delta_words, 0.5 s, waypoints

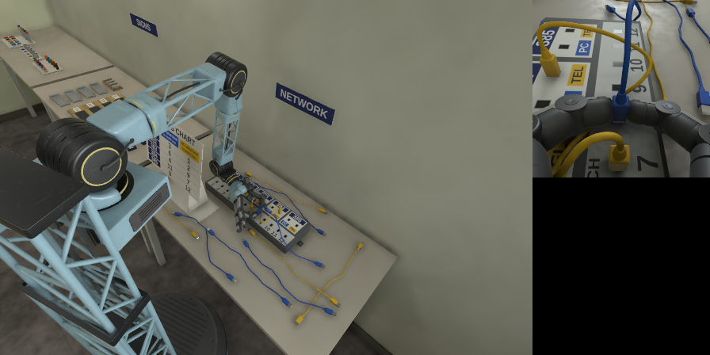R 28 993 818, 64 40 -65, -71 0 -70, 8, tips 0 -18 157, 30 95 176, 0 13 159, -30 105 172. Base. Camera 1050, 4 69 73, 100 -6 0

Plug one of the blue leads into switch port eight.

R down 4 near 1 tipaway 0 close 8t500516491m500476485r500502498 B500500500
